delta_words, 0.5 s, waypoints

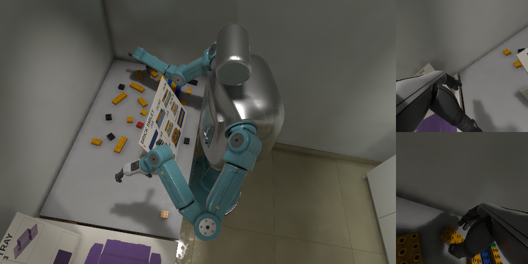R -165 1190 1251, 1 100 0, 63 0 78, 45, tips 15 17 125, 22 76 126, 4 77 125. L -148 989 418, 0 100 0, 99 0 12, 96, tips 15 12 123, 21 -106 124, 4 -106 125. Base. Camera 1232, 9 83 55, 99 -11 0

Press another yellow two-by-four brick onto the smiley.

R right 1 down 23 near 1 tipaway 0 close 17t500508500i500488500m500490501 L right 0 B500500500
